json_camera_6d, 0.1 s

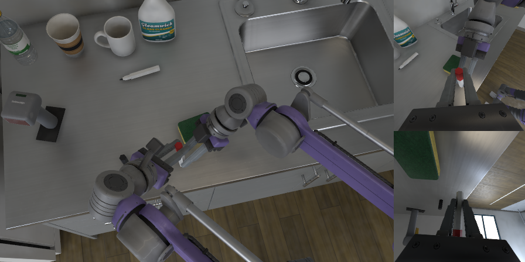R -32 69 899, -57 56 61, 41 83 -38, 17. L -39 38 825, 47 -32 82, 81 53 -25, 16. Camera 945, 2 -36 -93
{"right": {"position": [-0.032, 0.069, 0.899], "rotation": [0.714, -0.031, 0.699, 0.407, 0.831, -0.379], "gripper": 0.017}, "left": {"position": [-0.039, 0.038, 0.825], "rotation": [0.352, -0.784, -0.511, 0.809, 0.529, -0.255], "gripper": 0.016}}

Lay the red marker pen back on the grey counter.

{"right": {"position": [-0.033, 0.067, 0.893], "rotation": [0.708, -0.022, 0.706, 0.406, 0.830, -0.382], "gripper": 0.000}, "left": {"position": [-0.038, 0.042, 0.837], "rotation": [0.357, -0.788, -0.501, 0.808, 0.530, -0.257], "gripper": 0.000}}
